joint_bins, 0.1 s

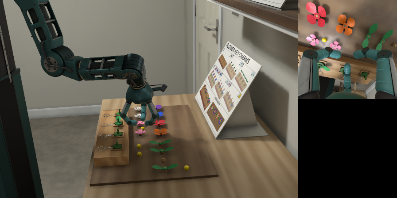R joints 6 9 87 40 -99 87, 426 37 75, 1 1 -100, 5 -100 0, 35, tips 0 -26 136, 22 13 136, -22 13 136. Torso joints 813. Base. Camera 707 -1031 592, -21 91 -36, 98 21 -5

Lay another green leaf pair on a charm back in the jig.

131 143 100 125 130 112 61 128 128 128 128 128 128 128 128 128 128 128 128 128
